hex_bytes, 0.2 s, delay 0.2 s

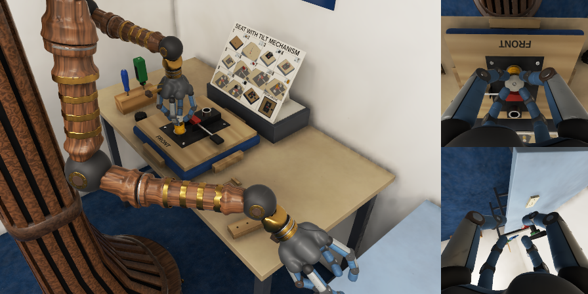R 267 829 512, 68 67 -30, 71 -70 3, 53, tips 0 -37 179, 36 0 179, 0 36 179, -37 0 179. L -179 828 1224, 0 100 -1, -99 0 11, 36, tips 0 27 179, 27 0 179, 0 -29 179, -29 -1 179. Base. Camera 1772, -1 62 78, 100 2 0

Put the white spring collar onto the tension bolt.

800800800800800800B99800800800800800800800800800800800800800800800800800800E42800800800800800800800800800800800800800800800
